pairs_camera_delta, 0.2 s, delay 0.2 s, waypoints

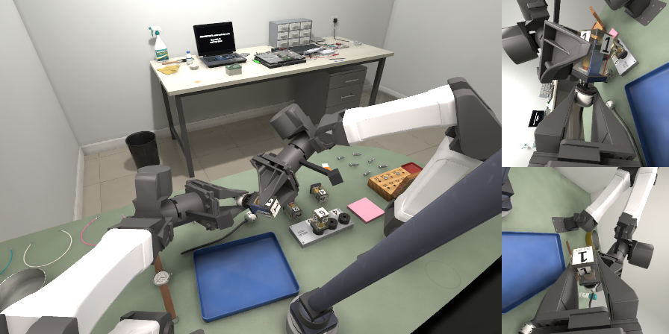R 34 80 564, -67 67 -30, -38 -67 -64, 34. L -16 72 603, 74 -17 66, 1 97 24, 31. Camera 611, -2 -81 -59

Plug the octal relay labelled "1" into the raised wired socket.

R: position x=-1 y=+1 z=+1 rotation rx=-0.5 ry=+0.2 rz=+0.8 grip=-10 | L: position x=-1 y=+0 z=+1 grip=-9
